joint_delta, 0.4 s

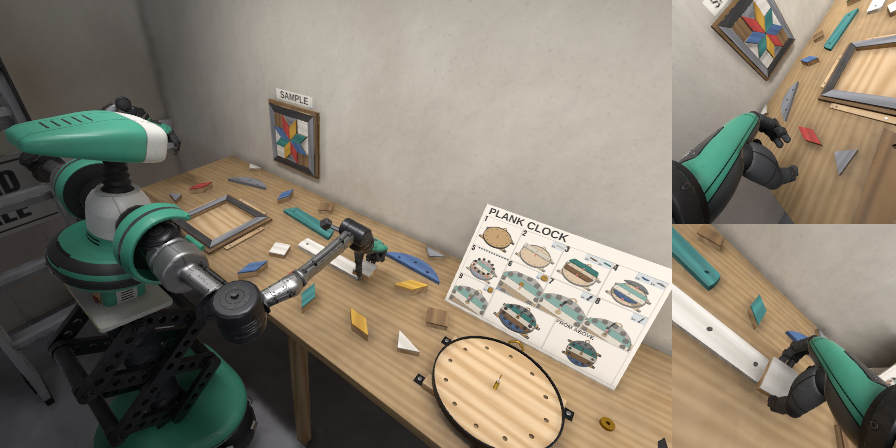R joints 111 96 -93 97 94 -59 -8, 497 -515 64, 0 0 -100, 99 12 0, 51, tips 15 13 125, 24 78 126, 6 78 125, -10 41 57, -22 41 52. L joints 107 104 -68 113 112 -79 -18, 405 415 187, 1 -1 -100, -86 51 -1, 36, tips 15 -21 125, 24 -72 126, 6 -72 125, -10 -40 66, -22 -40 59. Torso joints 172. Base. Camera -170 -952 764, 63 53 -57, 65 -76 2

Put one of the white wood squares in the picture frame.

R484479535625538476474485t501512499i500494500m500494499r500502499l500501499 L500500500500500500500499t500501500i500500500r500500499l500500499
